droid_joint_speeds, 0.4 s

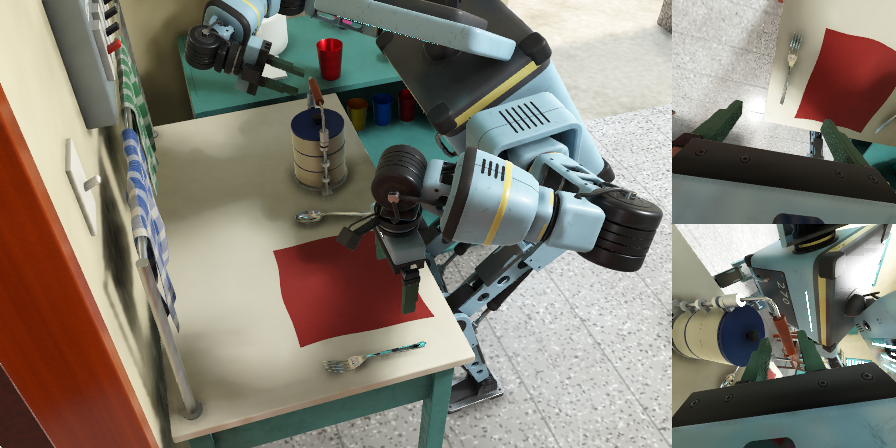R joints 142 35 -106 83 -8 110 -16, 413 -145 373, -86 35 -37, -37 6 93, 37. L joints 26 109 27 113 116 -99 31, 395 431 344, 0 0 -100, 0 -100 0, 110. Torso joints 309. Base. Camera 662 1095 1145, -18 -70 -69, -96 28 -3

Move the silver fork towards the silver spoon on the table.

[0.19, -0.01, 0.09, 0.00, -0.43, 0.08, -0.15, 0.66, 0.00, 0.00, 0.00, 0.00, 0.00, 0.00, 0.00, 0.00, 0.000, 0.000, 0.000, 0.000]
